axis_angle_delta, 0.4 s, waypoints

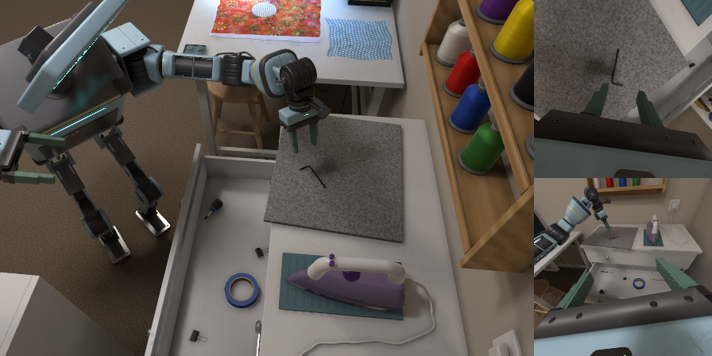R 434 -111 617, 53 79 -31, 85 -51 15, 110. L 672 443 467, 29 -7 -95, -21 -98 0, 50. Camera 1160 -105 1333, -44 37 -82, 64 77 0

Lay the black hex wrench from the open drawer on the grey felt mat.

done
